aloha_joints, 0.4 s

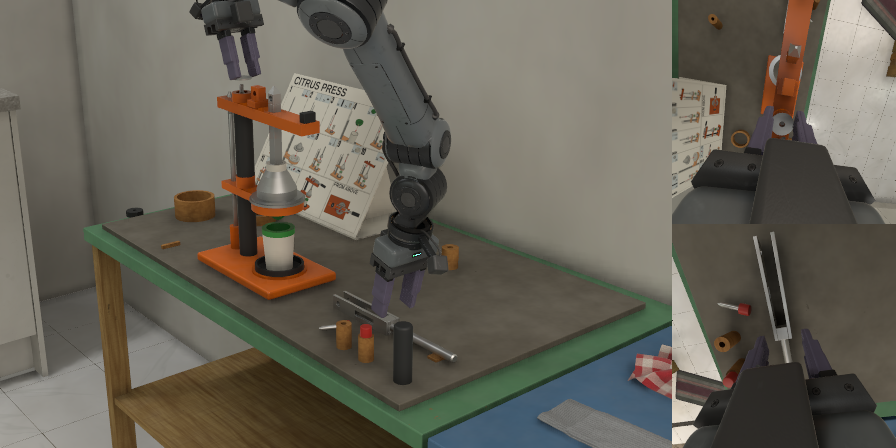R joints 59 41 -114 62 -33 12 26, 453 -331 837, 1 26 -97, 100 0 1, 49. L joints 87 36 -98 110 -63 1 73, 436 65 1154, 0 -34 -94, -100 0 0, 30. Torso joints 643. Base. Camera -472 -1411 1467, 57 75 -33, 80 -60 -1
[1.525, 0.636, -1.712, 1.924, -1.098, 0.010, 1.267, 0.32, 1.029, 0.715, -1.995, 1.076, -0.577, 0.208, 0.450, 0.52, 0.643, 0.000, 0.000, 0.000]

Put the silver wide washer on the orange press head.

[1.495, 0.635, -1.725, 1.909, -1.076, -0.014, 1.243, 0.00, 0.956, 0.624, -1.990, 0.930, -0.537, 0.246, 0.436, 0.52, 0.643, 0.000, 0.000, 0.000]
